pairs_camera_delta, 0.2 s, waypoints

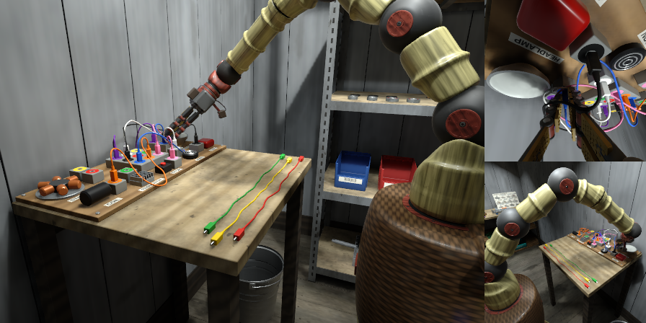R -235 -91 1051, -69 72 -1, 30 27 -91, 11. Base. Camera 310, 0 -95 -31

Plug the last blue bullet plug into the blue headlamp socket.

position x=-2 y=+2 z=+0 rotation rx=+0.6 ry=+1.1 rz=-2.1 grip=-10 | base forward=+0 left=+0 turn_left=+0.0
